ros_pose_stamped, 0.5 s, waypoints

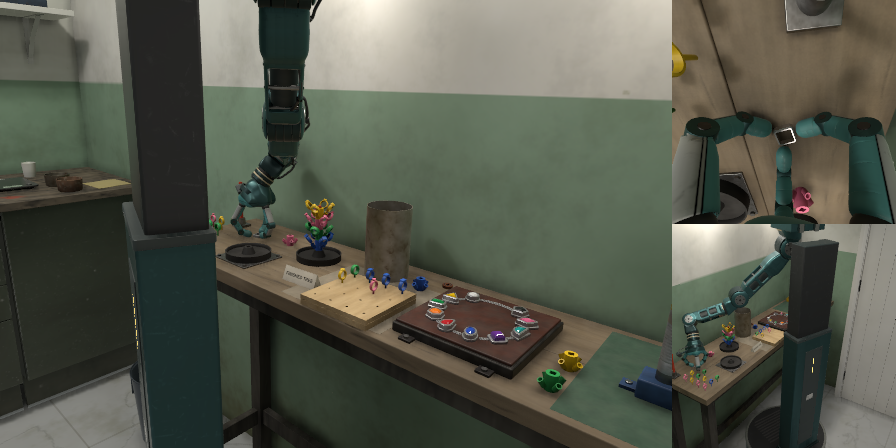R 176 476 850, 0 0 -100, 97 -25 0, 31, tips 0 -24 137, 21 12 137, -20 12 136. Base. Camera -209 -783 1254, 43 86 -27, 90 -44 3
pose: {position: {x: 0.1758, y: 0.4765, z: 0.8500}, orientation: {x: 0.790, y: 0.614, z: -0.001, w: 0.001}}
gripper: {position: 0.0311}
thumb: {thumb_x: 0.0000, thumb_y: -0.0242, thumb_z: 0.1369}
index: {index_x: 0.0206, index_y: 0.0119, index_z: 0.1365}
middle: {middle_x: -0.0205, middle_y: 0.0118, middle_z: 0.1362}
base: {forward: 0.0000, left: 0.0000, turn_left: 0.000}

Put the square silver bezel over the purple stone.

pose: {position: {x: 0.1759, y: 0.4761, z: 0.8497}, orientation: {x: 0.790, y: 0.614, z: 0.000, w: 0.001}}
gripper: {position: 0.0203}
thumb: {thumb_x: 0.0000, thumb_y: -0.0182, thumb_z: 0.1368}
index: {index_x: 0.0166, index_y: 0.0089, index_z: 0.1365}
middle: {middle_x: -0.0165, middle_y: 0.0098, middle_z: 0.1362}
